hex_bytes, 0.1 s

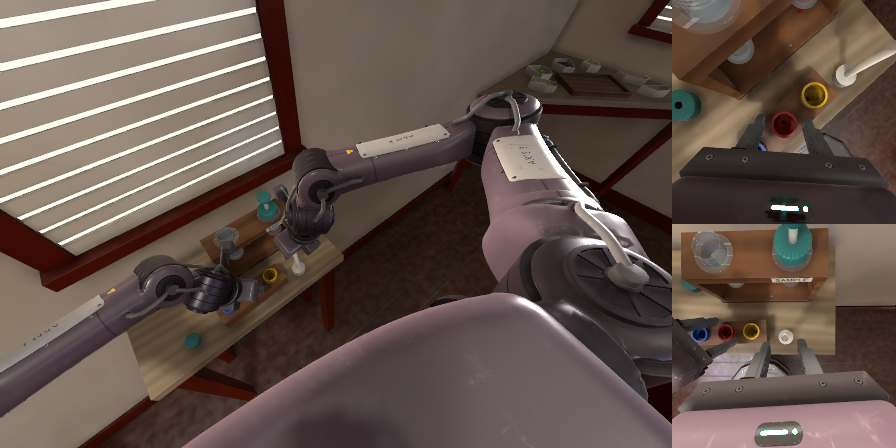R -99 547 340, -27 92 28, 71 0 70, 38. L -226 642 268, 4 92 40, 99 0 -10, 54. Base. Camera 706, 0 80 60, 100 0 0

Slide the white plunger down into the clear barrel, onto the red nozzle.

800800800800800800A757FB800811800800800B47800800800
